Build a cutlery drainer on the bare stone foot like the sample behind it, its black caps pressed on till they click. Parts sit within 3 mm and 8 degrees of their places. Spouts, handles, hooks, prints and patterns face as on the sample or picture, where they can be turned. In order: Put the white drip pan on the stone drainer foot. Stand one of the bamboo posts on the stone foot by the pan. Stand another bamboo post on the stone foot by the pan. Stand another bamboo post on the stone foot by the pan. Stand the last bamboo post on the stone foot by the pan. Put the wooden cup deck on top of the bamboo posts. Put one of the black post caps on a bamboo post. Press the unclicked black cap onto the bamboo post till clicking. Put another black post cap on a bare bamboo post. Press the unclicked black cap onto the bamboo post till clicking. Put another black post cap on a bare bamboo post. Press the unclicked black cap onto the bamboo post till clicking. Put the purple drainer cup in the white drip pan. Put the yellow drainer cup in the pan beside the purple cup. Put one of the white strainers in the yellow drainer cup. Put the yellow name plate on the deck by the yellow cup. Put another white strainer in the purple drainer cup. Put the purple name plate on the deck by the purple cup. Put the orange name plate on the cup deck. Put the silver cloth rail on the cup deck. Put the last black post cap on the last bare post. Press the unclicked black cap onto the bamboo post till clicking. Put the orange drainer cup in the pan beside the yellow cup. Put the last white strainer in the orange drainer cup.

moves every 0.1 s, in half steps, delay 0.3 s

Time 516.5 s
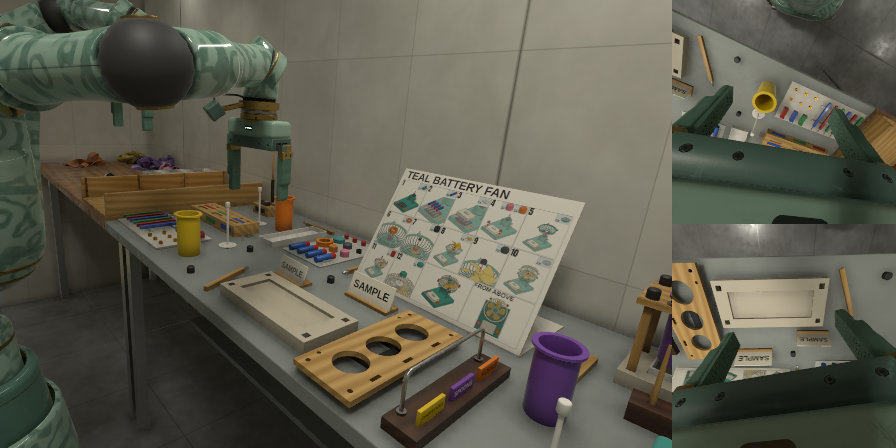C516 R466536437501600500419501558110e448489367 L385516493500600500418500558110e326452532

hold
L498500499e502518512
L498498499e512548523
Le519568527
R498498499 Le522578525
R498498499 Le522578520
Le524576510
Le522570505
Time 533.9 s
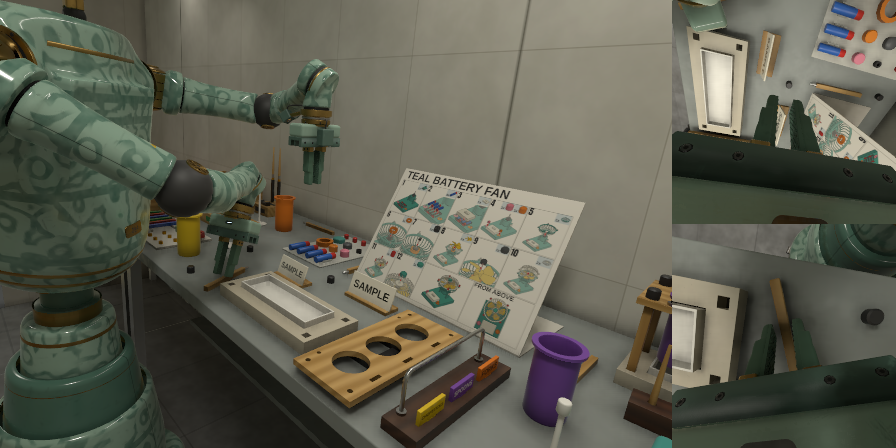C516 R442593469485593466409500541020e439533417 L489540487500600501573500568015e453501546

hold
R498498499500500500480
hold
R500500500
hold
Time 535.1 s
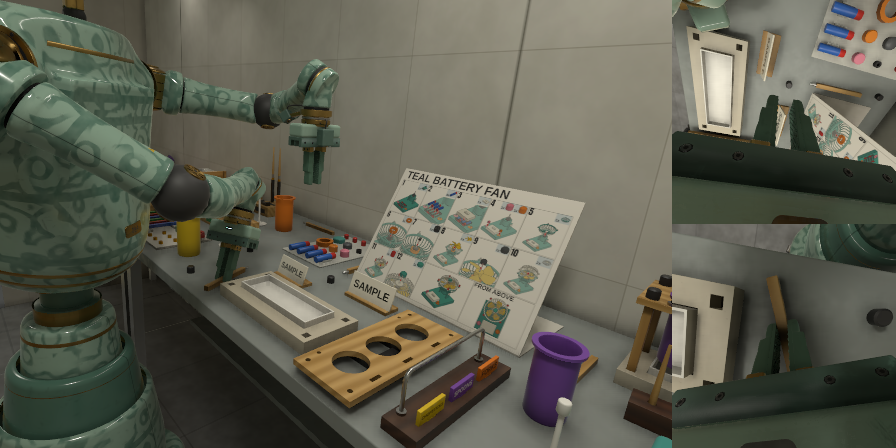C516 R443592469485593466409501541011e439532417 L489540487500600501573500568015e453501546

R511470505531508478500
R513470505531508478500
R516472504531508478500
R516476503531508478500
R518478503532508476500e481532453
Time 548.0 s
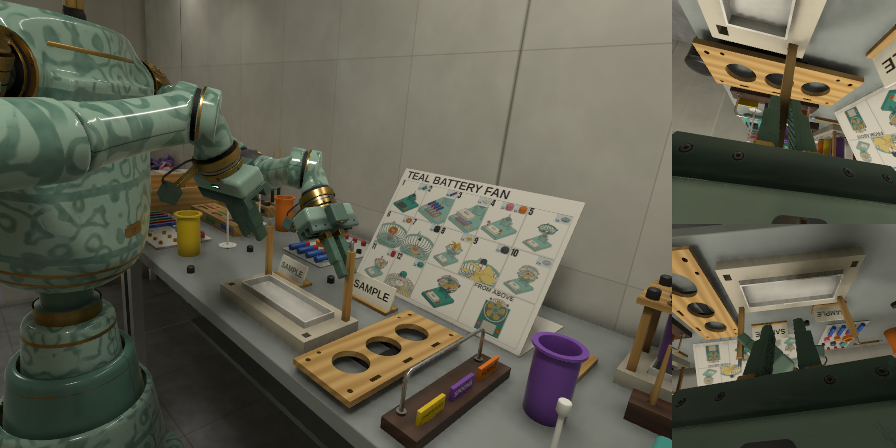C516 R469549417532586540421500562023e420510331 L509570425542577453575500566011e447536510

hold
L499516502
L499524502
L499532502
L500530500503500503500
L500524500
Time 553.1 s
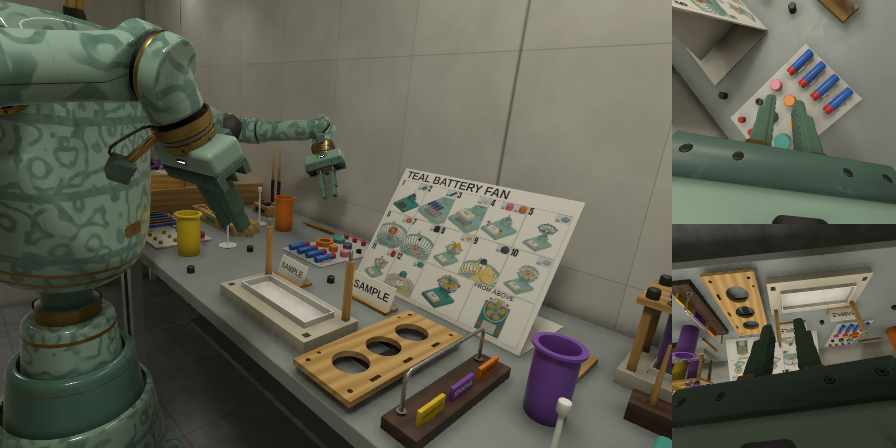C516 R468537387531586540421500562023e396498318 L498558542518581445406530513020e416516581

L487506555487466510500
L489514556487464510500
L490524559486464507500
L488538564486464507500
L490550570485466509500
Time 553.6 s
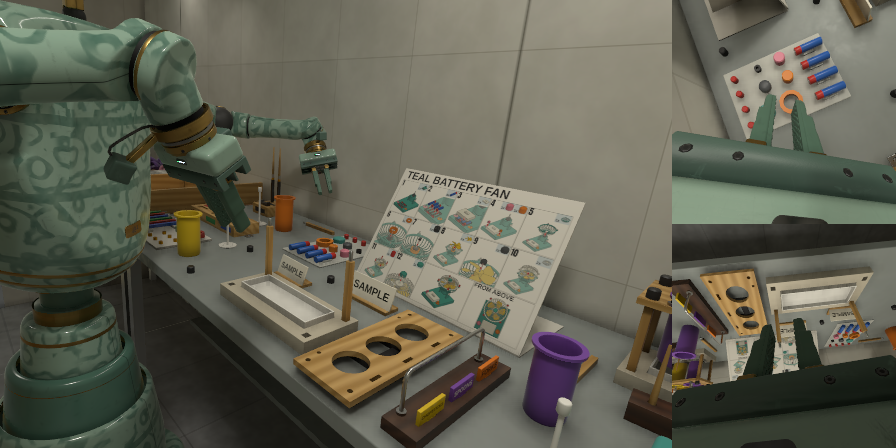C516 R468537387531586540421500562023e396498318 L495559558528577442404520480020e407512586

L492562577487466510500
L493570578487466510500
L492572575488468508500
L493572569491472507500
L495554548493480506500
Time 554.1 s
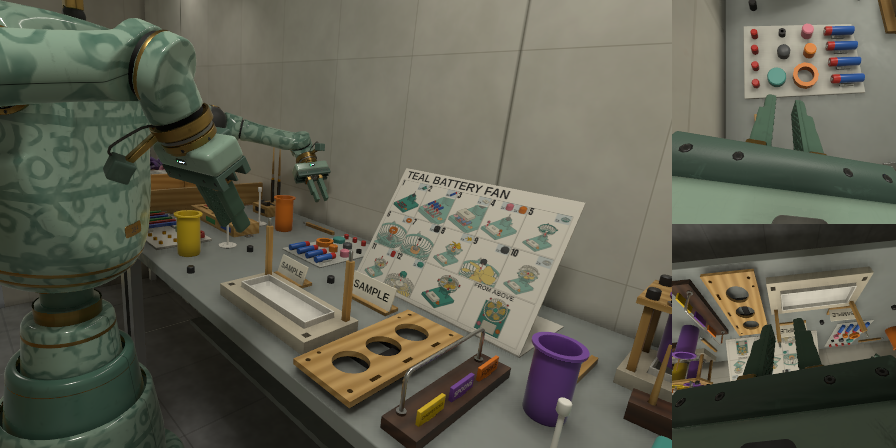C516 R468537387531586539421500562023e396498318 L492571576540572444415508448020e403515586

L497534527496486505500
L499516513
hold
hold
hold
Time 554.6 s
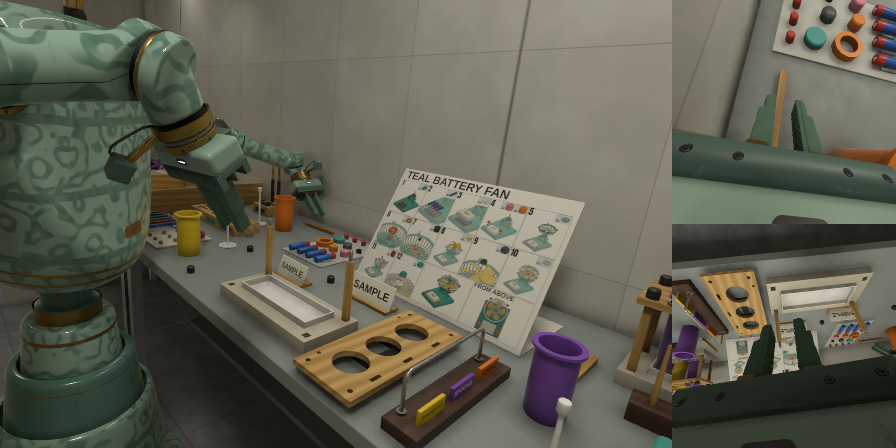C516 R468537387531586539421500562023e396498318 L491585590548571448427499432020e407522582

L500508500
L499520497
L499532497
L498540499
L500536500
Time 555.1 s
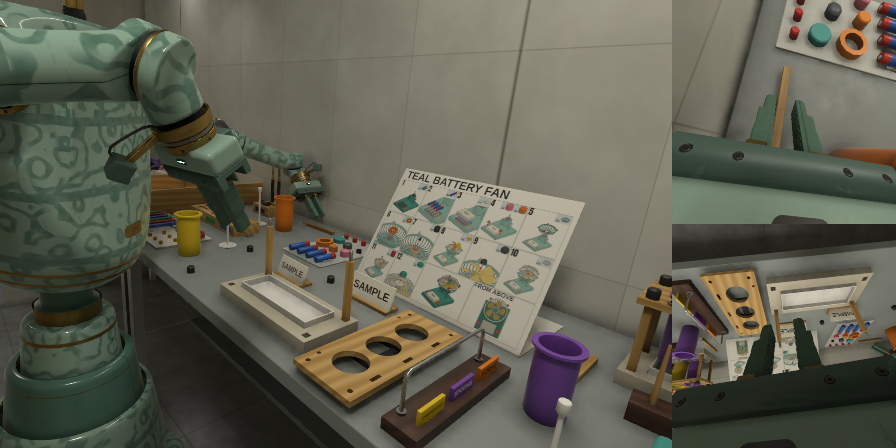C516 R468537387531586539421500562023e396498318 L491586590548571448427499432020e408523581

L500524500
L500510500
hold
L500500500
L500500500500498500480
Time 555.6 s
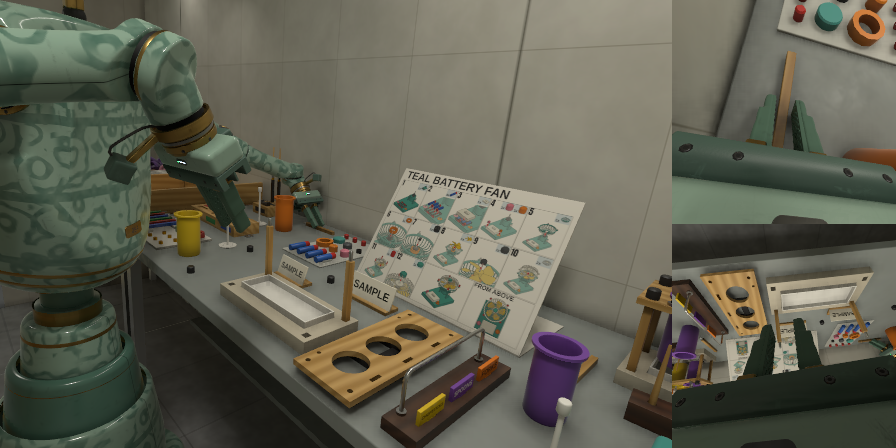C516 R468537387531586539421500562023e397498318 L491595589548571448427499432020e412527577

hold
hold
hold
hold
hold
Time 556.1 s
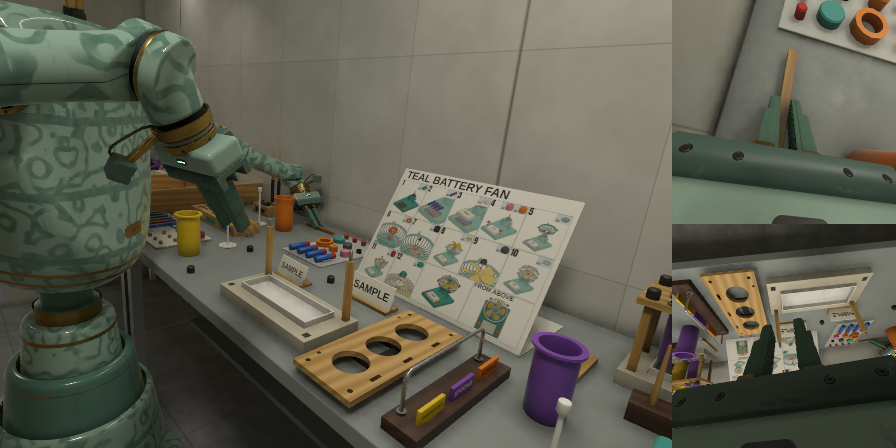C516 R468537387531586539421500562023e396498318 L491595589548571448427499432011e412527577

L498484499
L499464502
L497434501
L499408497
L500394489
L501394477500502500500
L501414461503512499500
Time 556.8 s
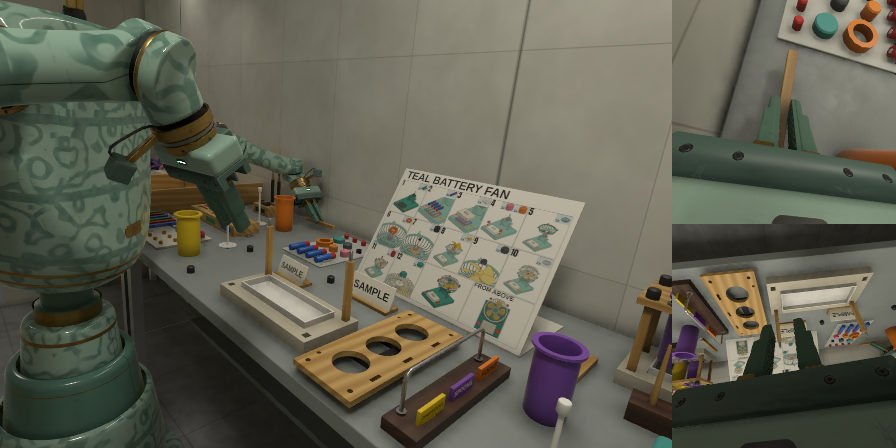C516 R468537387531586539421500562023e397498318 L491582589548571449427499431011e405520583

L499436450506522496500
L500460444509530495500
L500474439511534494500
L501486431511538494500
L500494424510538496500
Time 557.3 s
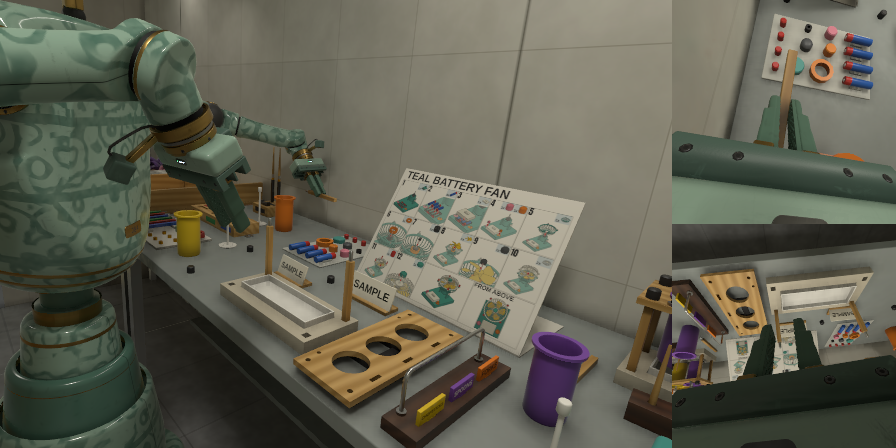C516 R468537387531586539421500562023e397498318 L491563580544572446421503439011e400509588

L501498420510538496500
L501500420513536495500
L499500419513536495500
L499500419511536494500
L501500420511538494500
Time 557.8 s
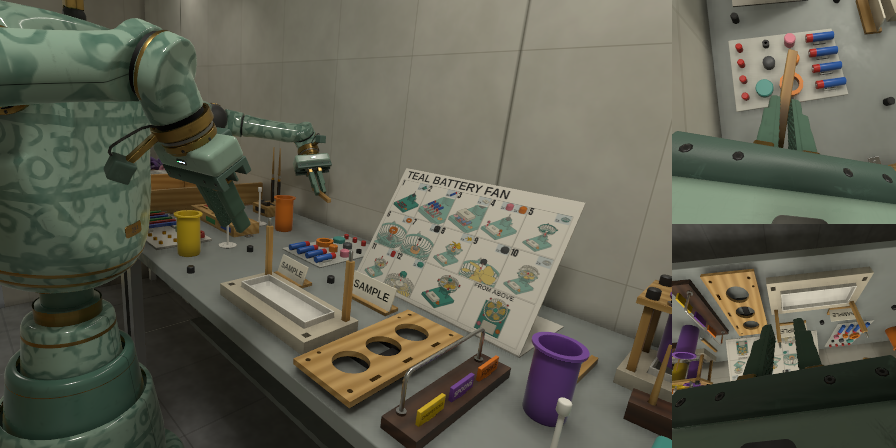C516 R468537387531586539421500562023e397498318 L492561561528576442405512470011e406512586

L501502420511538494500
L500502422511536494500
L500500424511536494500
L501498425511534489500
L503500425509534484500
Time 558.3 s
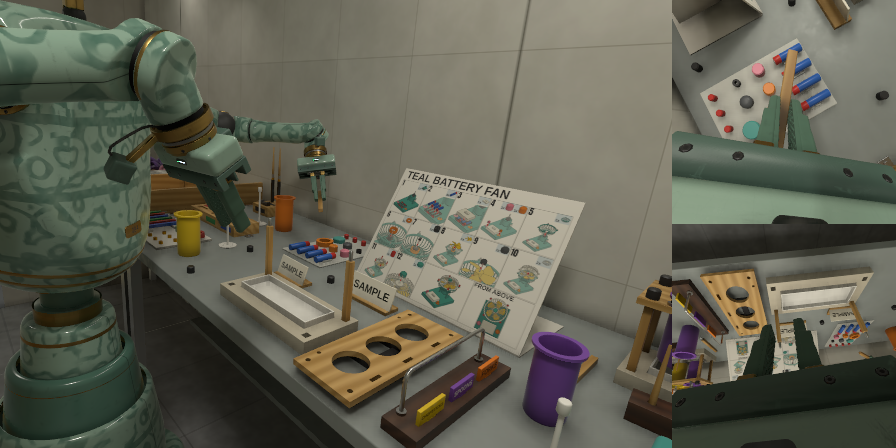C516 R468537387531586539421500562023e397498318 L492562538511582444402519508011e415518581

L504500428508532482500
L504500430508532482500
L504500428509532480500
L505500426509532480500
L504498428508532482500e531524463
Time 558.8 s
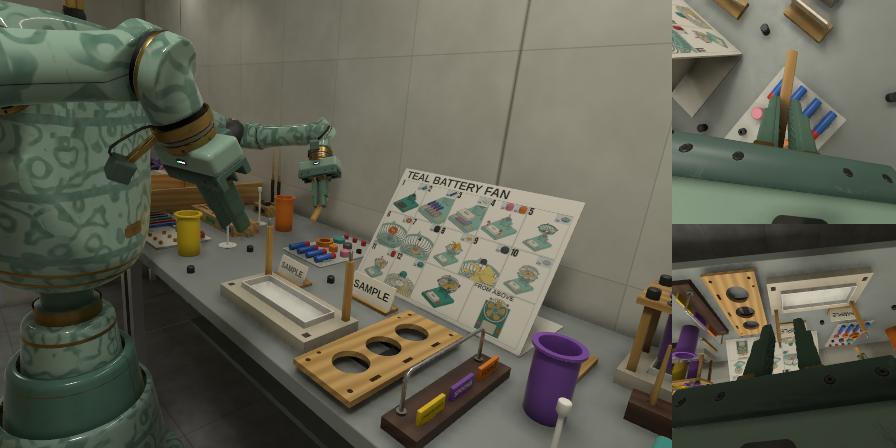C516 R468537387531586539421500562023e397498318 L493562521506586449411528537011e423522573

L504498430508532482500
L503500425509534480500
L503500425509534480500
L504500424508532482500
L505498422506532481500
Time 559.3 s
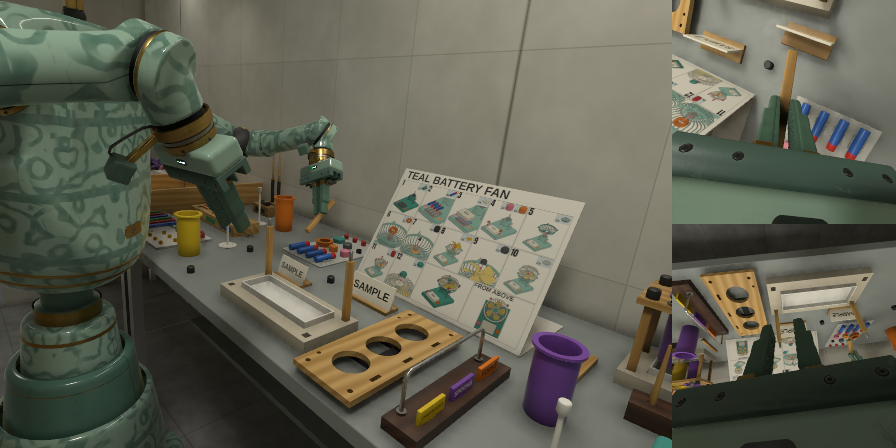C516 R468537387531586539421500562023e397498318 L494562501506588453433538563011e432528564

L503500421508532482500
L503500421509534480500
L502498423509532480500e527512442
L501498425508532482500e526512439
L501498426508532482500
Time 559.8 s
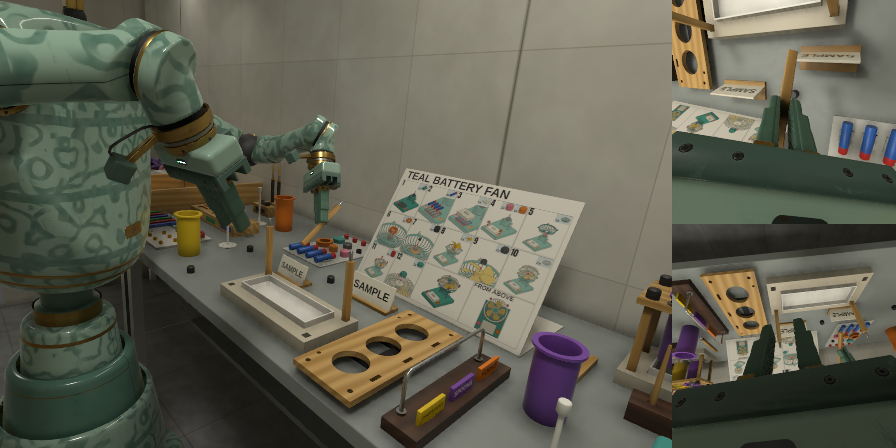C516 R468537387531586539421500562023e397498318 L495563481507590458462542583011e441530550

L499500426507532479500
L499498426506530476500
L500498424506528474500
L499498426505526472500
L497498425504526471500
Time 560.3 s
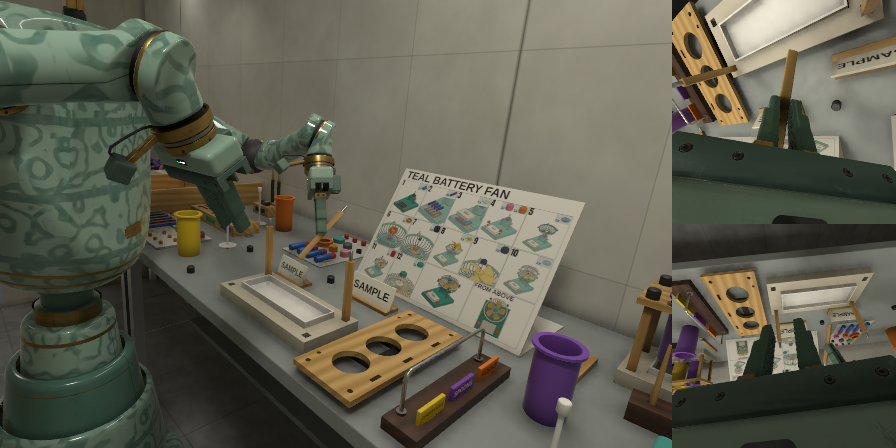C516 R468537387531586539421500562023e397498318 L495563461512591461497539592011e447532534

L495496424504526471500
L495498424504524471500
L495498415504524471500
L492500406504524471500
L489504407504526469500
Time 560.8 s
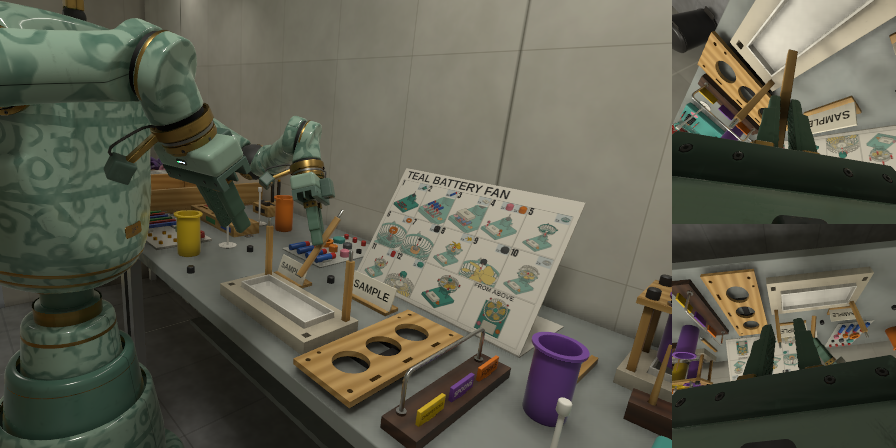C516 R468537387531586539421500562023e397498318 L495562440525589461529532590011e448534521

L490510415502526468500
L493516430502526470500
L495520444504524471500
L497526462504524471500
L497528475503522473500
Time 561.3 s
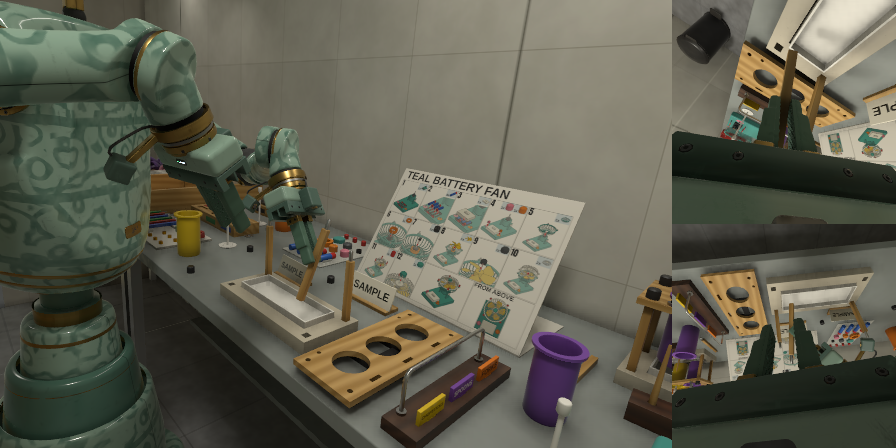C516 R468537387531586539421500562023e397498318 L493564417538581456556517581011e447536505

L498524488501516481500
L500518496501512487500
L500510500
hold
hold
